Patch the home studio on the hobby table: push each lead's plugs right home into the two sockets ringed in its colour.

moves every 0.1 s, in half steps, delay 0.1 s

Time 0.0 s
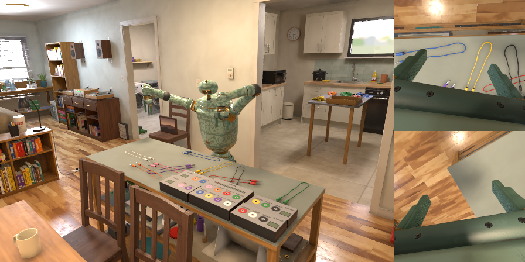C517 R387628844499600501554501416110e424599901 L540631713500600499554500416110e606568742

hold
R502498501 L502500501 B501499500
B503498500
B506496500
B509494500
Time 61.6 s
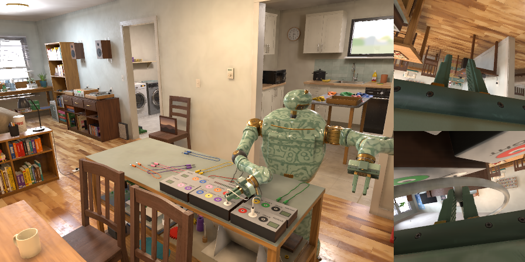C517 R526665530412537471531500405013e557650616 L655637485457569442580500440026e737616555

hold
hold
R501498503501502498514
hold
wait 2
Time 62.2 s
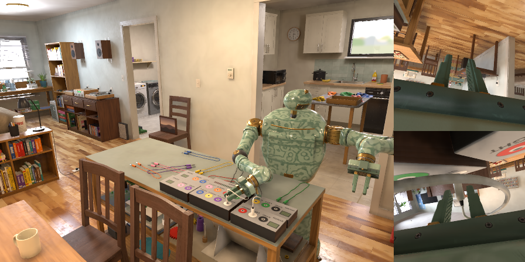C517 R526665530412537472531500405027e558650616 L655637485457569442580500440026e737615555

hold
hold
R503498502
R517488506
R533474512
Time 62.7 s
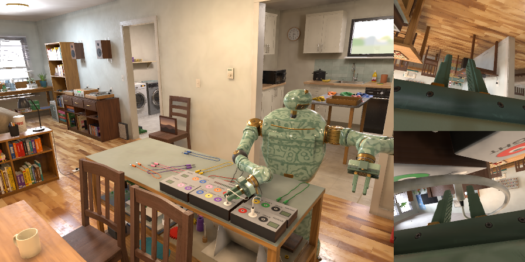C517 R527665530412538472531500405027e558650616 L655637485457569442580500440026e737616555

R546452518
R552436519e513500492
R552424519e518492488
R549418517
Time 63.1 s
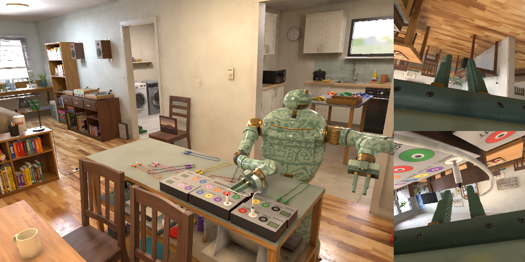C517 R536656533412538471531500405027e560651615 L655637485457569442580500440026e737616555

R542416516
R538420515
R527436510
R517456506
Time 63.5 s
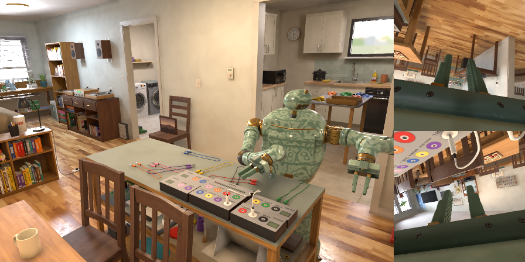C517 R545638536412538471531500405027e566649612 L655637485457569442580500440026e737616555

R509478504
hold
hold
hold
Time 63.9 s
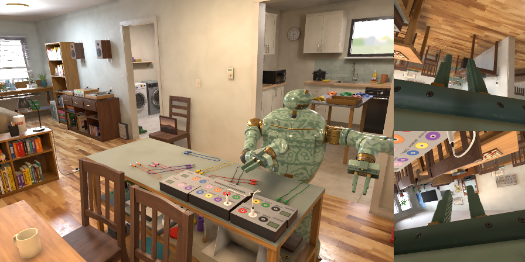C517 R548633537412538472531500405027e569647610 L655637485457569442580500440026e737616555

R499498502
hold
R499500502
R499500502
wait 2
R499500502500494496500e485498505
R496506502502486489500
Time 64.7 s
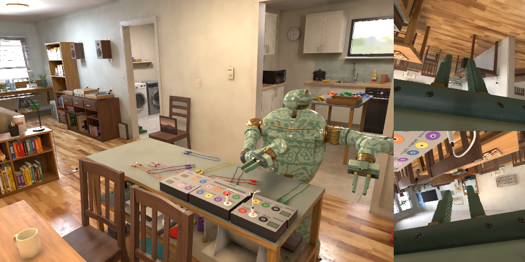C517 R548633537412538471531500405027e568647610 L655637485457569442580500440026e737616555

R485514505505480484500
R478520505508474481500
R472526506510470480500
R470530507511470479500
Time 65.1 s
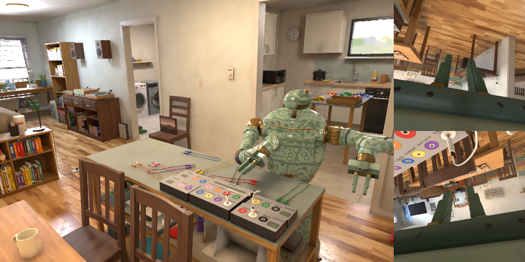C517 R544637537423550459547500412027e561649614 L655637485457569442580500440026e737616555

R468534508513470480500
R468536505515472481500
R469536504515472481500e452496533
R471538500515470484500
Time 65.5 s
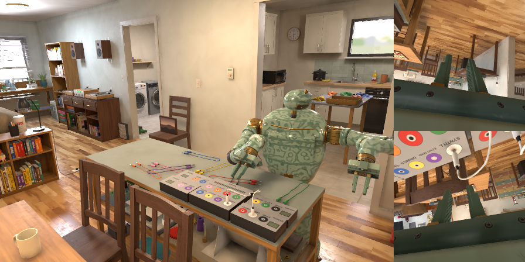C517 R537645538442565451565500424027e550651621 L655637485457569442580500440026e737616555

R473540497517470485500
R478544490517472485500
R482546484516474486500
R485550476515476488500
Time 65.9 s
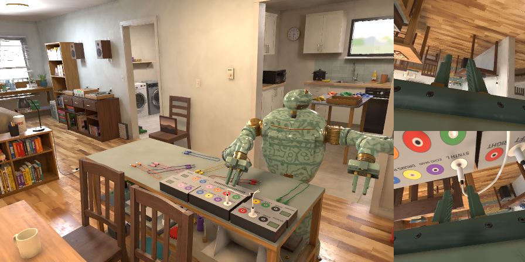C517 R531655537462577450580500439027e543649626 L655637485457569442580500440026e737616555

R485550471510486492500
R485548471
R488538478
R492522487499500502500
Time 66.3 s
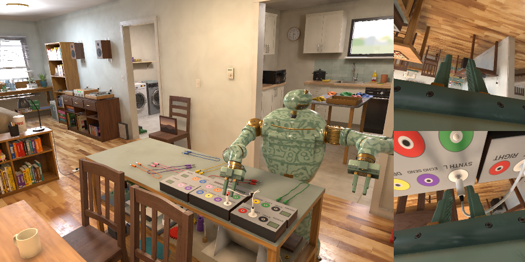C517 R528665531470582452585500447027e544648625 L655637485457569442580500440026e737616555

R496508495
R500502500
hold
hold
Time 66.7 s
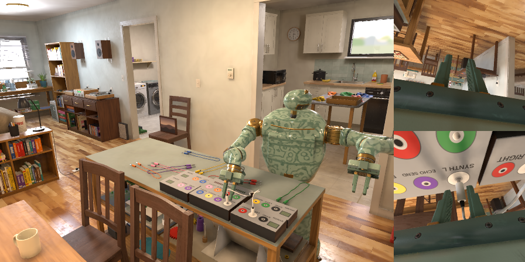C517 R527668530470582452585500447027e545649624 L655637485457569442580500440026e737616555

hold
hold
R502498501
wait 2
R503500499
R506502499500500500473
R504502498
hold
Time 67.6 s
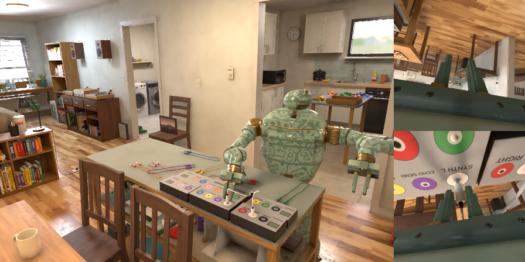C517 R528668529469582452585500447013e545649624 L655637485457569442580500440026e737616555

hold
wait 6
R501510498
R499522497
R498530496
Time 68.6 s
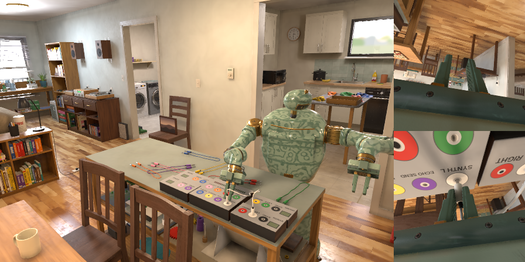C517 R528668529469582452585500447013e546649624 L655637485457569442580500440026e737616555

R498538496
R498540496
R498530496
R498526496
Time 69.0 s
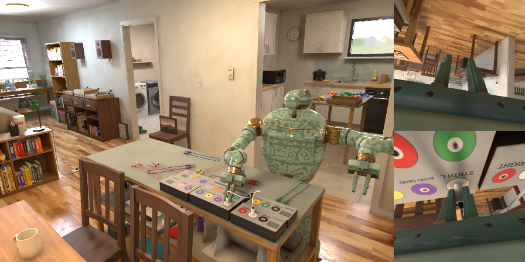C517 R528671529469582451585501447013e546650624 L655637485457569442580500440026e737616555

hold
hold
R498516499
R499508502
R499500502
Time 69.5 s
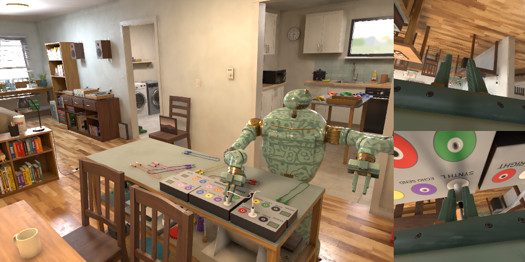C517 R528671529469581451585501447013e546650625 L655637485457569442580500440026e737616555

R501496503
hold
hold
hold
hold
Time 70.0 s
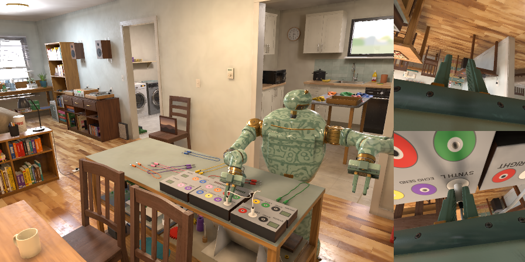C517 R528671529469582451585500447013e546650625 L655637485457569442580500440026e737616555

R501498503501500498514
hold
hold
hold
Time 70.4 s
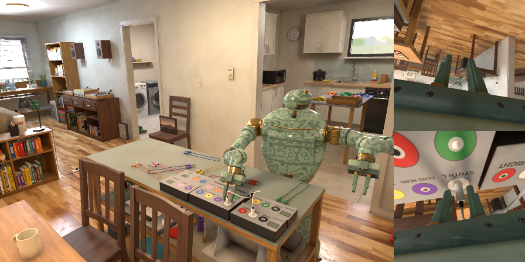C517 R528670530469582452585500447027e546650625 L655637485457569442580500440026e737616555

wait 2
R501496503
R507482512
R513464520
R520446535
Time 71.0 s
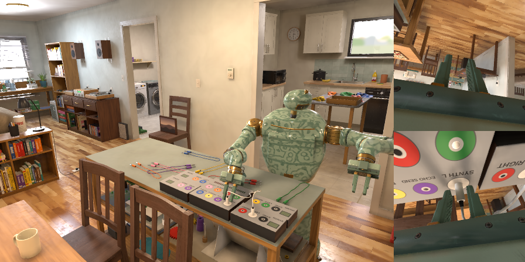C517 R528669530470582452585500447027e545650625 L655637485457569442580500440026e737616555

R527430543
R527424546500500500500e486486507
R527422546e485478505
R527424546
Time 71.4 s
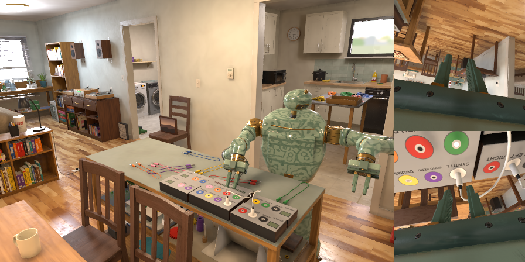C517 R533655539469582451585500447027e543649627 L655637485457569442580500440026e737616555

R527428543
R520442535
R514462523
R507482512
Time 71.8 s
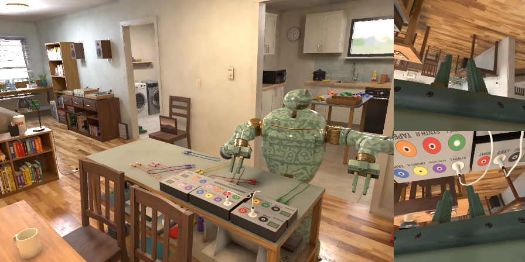C517 R539640547469582451585500447027e540643627 L655637485457569442580500440026e737616555

hold
R501498503
hold
hold
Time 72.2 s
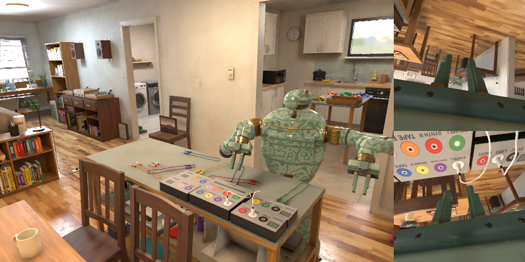C517 R540638549470582451585500447027e539641627 L655637485457569442580500440026e737616555

R502500501502494504500
R504500500506486509500e493492503
R511502502508478513500e488486507
R514504504511472516500
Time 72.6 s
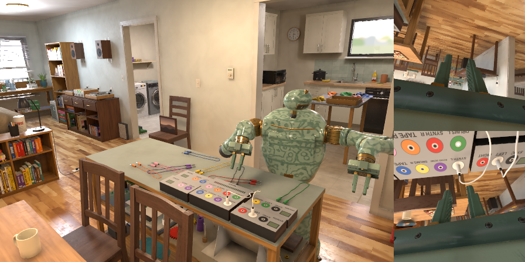C517 R540638549469582452587504451027e539641627 L655637485457569442580500440026e737616555

R520504506510470518500
R526506505510470518500
R528508504511470519500e494490501
R530510505512470518500e493486503
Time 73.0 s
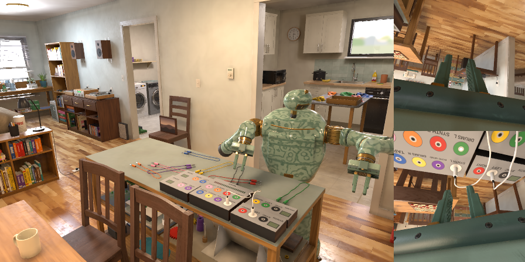C517 R544639549469582452594519472027e538640628 L655637485457569442580500440026e737616555

R532510506512470518500
R536510507511470519500
R539512506511470519500e498488499
R536514507512470518500e496484500
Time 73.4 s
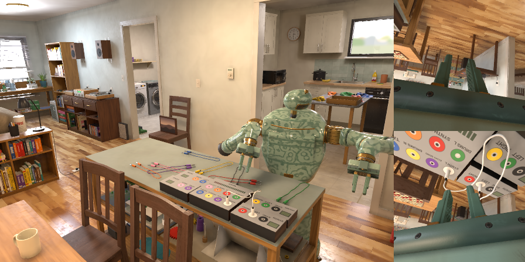C517 R551642550468582452594534496027e538639628 L655637485457569442580500440026e737616555

R536512507512472518500
R541514507511472519500
R543512507511470519500e504488493
R541514507511470519500e503482492
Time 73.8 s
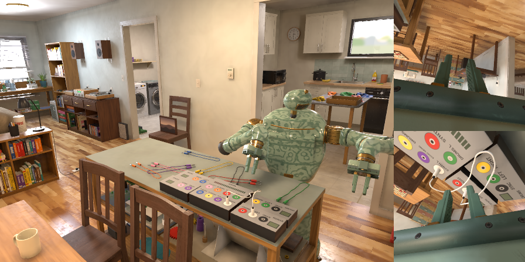C517 R559645551467582453587546520027e538637626 L655637485457569442580500440026e737616555

R538514508511472519500e508490488
R541516507513472520500e513496487
R543514507513472520500e511484486
R543514507511472519500e510482488
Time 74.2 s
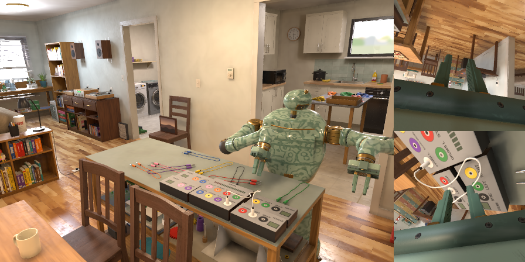C517 R568649553465581453572555542027e540634624 L655637485457569442580500440026e737616555

R541516507511472519500
R543516507513472520500e515486484
R543518507513472520500e516480482
R543516507513472520500
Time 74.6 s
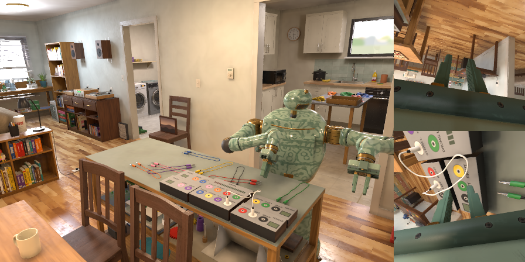C517 R577652554463580453552560561027e543631621 L655637485457569442580500440026e737616555

R541516507513472520500
R541516507513472520500e524488482
R541518507513472520500e524478482
R542518506513474520500
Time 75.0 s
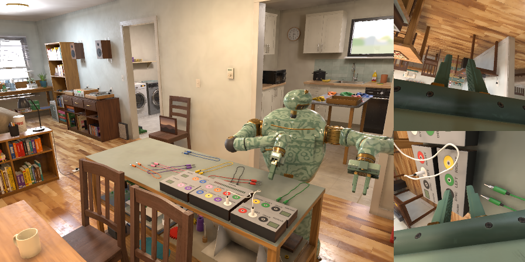C517 R586656555460579453528559576027e547628617 L655637485457569442580500440026e737616555

R539518506513474520500
R539518506515474521500e530490479
R539518506514474523500e532480480
R539518506514474523500
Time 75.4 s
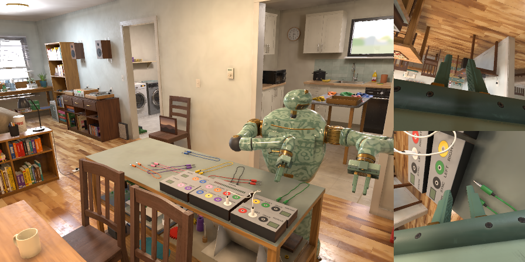C517 R595660556457577453502553585027e553625613 L655637485457569442580500440026e737616555

R537518505515474521500
R536520504515474521500e534496484
R533520505514474523500e534486484
R531518503514474523500e533492486
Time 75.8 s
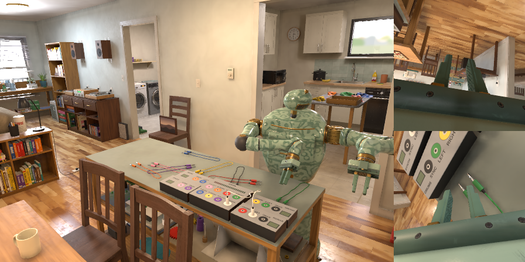C517 R603665556453574453477541588027e561623609 L655637485457569442580500440026e737616555

R529518502514476523500e532506487
R527520503514476523500e534510488
R524522504514476523500e534496488
R521520501514476523500e530494491
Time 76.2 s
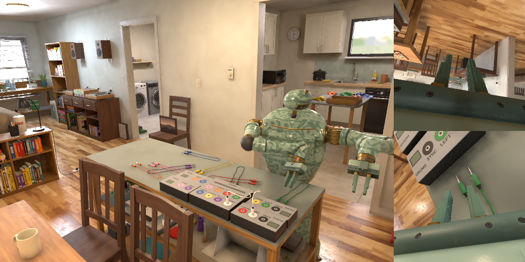C517 R609669557449571451454525585027e569623606 L655637485457569442580500440026e737616555

R514520500515476524500
R510520499515478521500
R504516498511484516500
R501510498507490512500
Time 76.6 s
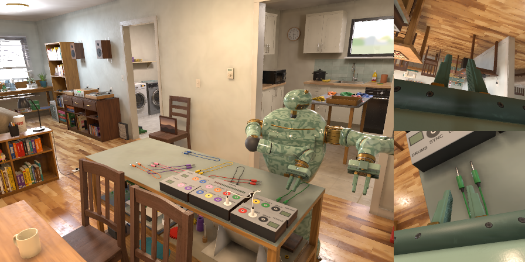C517 R612674557445567450437506578027e574624604 L655637485457569442580500440026e737616555

R500504500
R499500502502498501500
hold
hold
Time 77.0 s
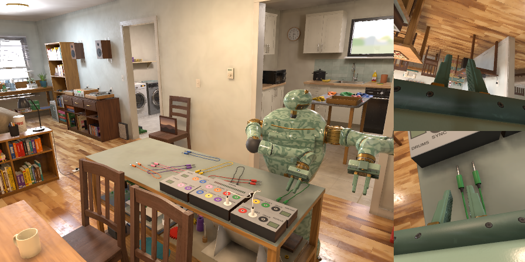C517 R612675556444566450434500575027e575625604 L655637485457569442580500440026e737616555

R489508491
R479518481500502500500
R470526476
R470530476497502501500
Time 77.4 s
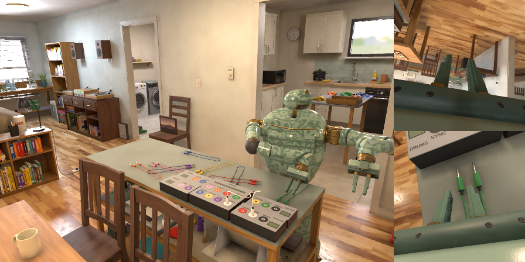C517 R610677554443566451434500575027e573628604 L655637485457569442580500440026e737616555

R474536478
R480536483
R489528491
R495518497
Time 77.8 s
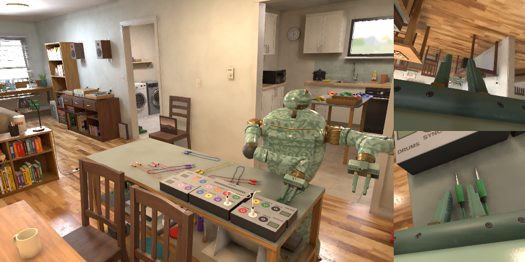C517 R604685549443566451435500576027e571636606 L655637485457569442580500440026e737616555

R499510502
hold
hold
hold
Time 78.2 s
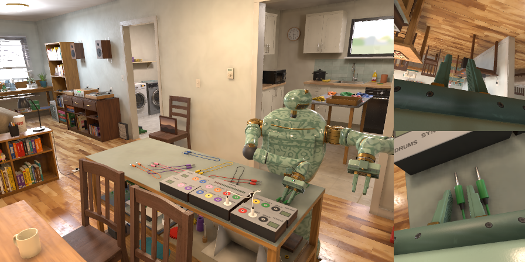C517 R604686549442564450435500576027e571637607 L655637485457569442580500440026e737616555

R501506503502496497500
R502500504502492497473
R502500504499492497500
hold
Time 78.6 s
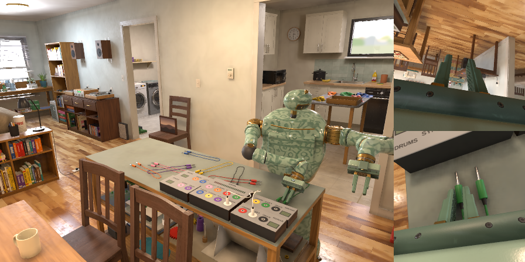C517 R604686549444565449432499573013e570637607 L655637485457569442580500440026e737616555

hold
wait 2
R502496501
R502480501497502493500
R501460503491504485500
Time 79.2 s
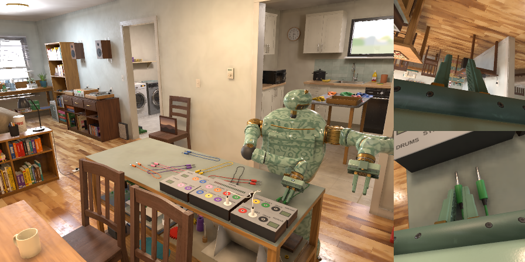C517 R604686549445565448431500572012e569637607 L655637485457569442580500440026e737616555

R497440505486504477500
R491424506482506472500
R486420510482508469500
R485422512480508468500e449478524
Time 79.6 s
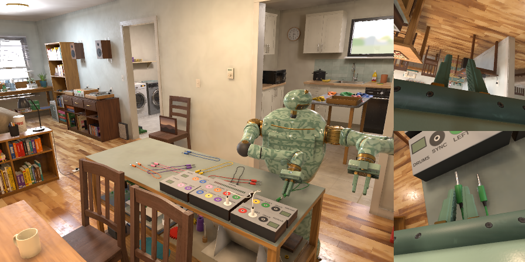C517 R603674550454568443435518574012e562632609 L655637485457569442580500440026e737616555

R482424512479506470500
R480424513479506470500
R481426514479506470500
R481426514479506470500
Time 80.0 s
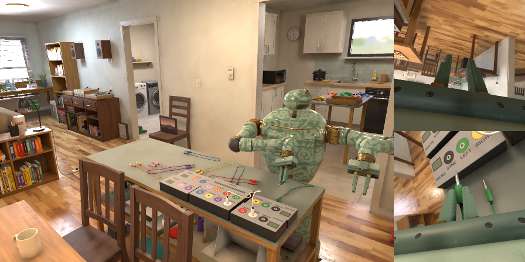C517 R600657553468568434446544572012e550627615 L655637485457569442580500440026e737615555

R480424513479506470500
R479424515479506470500
R479426515478506471500
R480426516478506471500e469498530
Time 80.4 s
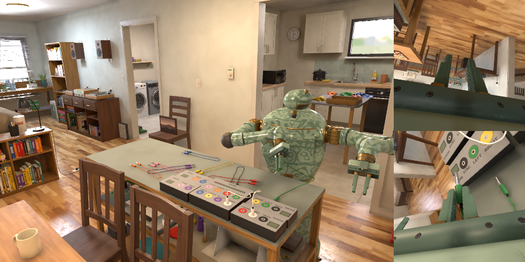C517 R595641556480563425462566565012e540623622 L655637485457569442580500440026e737615555

R481424514478506471500
R480424513478506471500 L501498503500502500540
R480424513476506470500 L497498508501508498540
R481424514476504470500 L492502519502516497540
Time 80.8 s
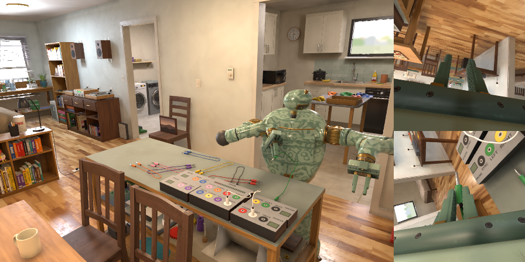C517 R591625558489553416481582554012e534622629 L655637485456569443579500439041e737616555

R482424512476504470500 L481506540500524496527
R485422512475504472500 L470508564502532494500
R485420512475504472500 L461510582503536495500
R484420511475504472500 L457510592503536495500
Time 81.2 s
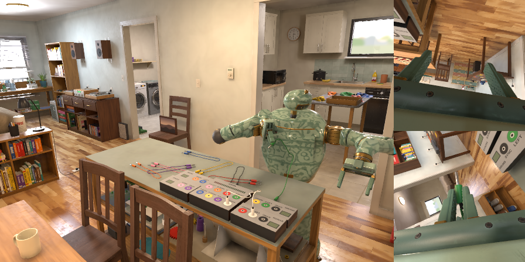C517 R587608561497538408502592538012e529621635 L651638493450571451568498426094e739616556

R487420508474504474500 L456512598504534493500
R490418508474504474500e501502498 L455514602504534493500
R491416506472504473500 L455514602504536493500
R495416504472504473500 L455512602504536493500
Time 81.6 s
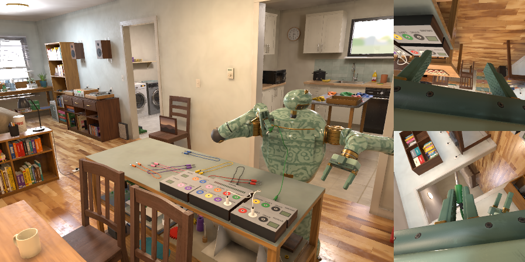C517 R584591563500520402523595520012e528620637 L641641514442575467546497412094e739617556

R498414503473504475500 L456512600503534495500
R499412502473502475500 L458512602503534495500e476490489
R501414503474502478500 L458512602504536493500
R501420503475502479500 L460510595504536493500
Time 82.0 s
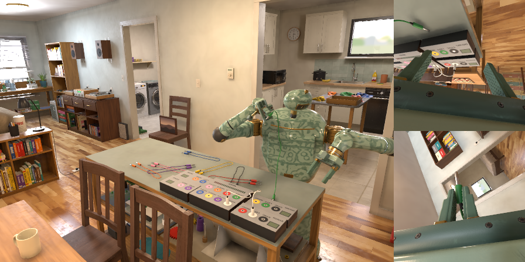C517 R584572563499501400542591500012e530618634 L632644536439578484522497402094e735616554

R499428502479502481500 L466510583504536493500
R499436502483502486500 L474508569503534495500
R501448503487500491500 L485504545502526497500
R501458503488500492500 L492502523502518497500
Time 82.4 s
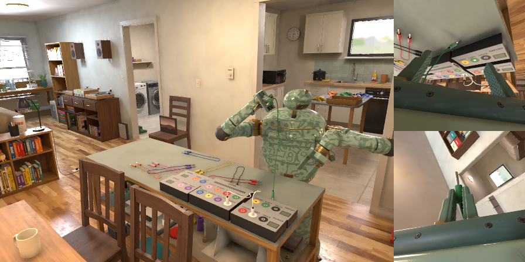C517 R583556563497485401553584486012e534615629 L624646554442581502495499400094e727615551

R501472503492500495500 L497500508
R501484503
R501490503498500499500 L502498501
hold
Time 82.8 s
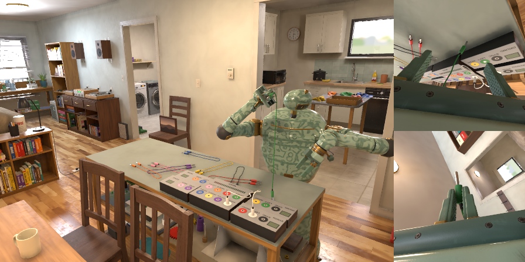C517 R583550563496480402556580481012e536613628 L623647557443582507487500401094e725615550

hold
hold
hold
hold
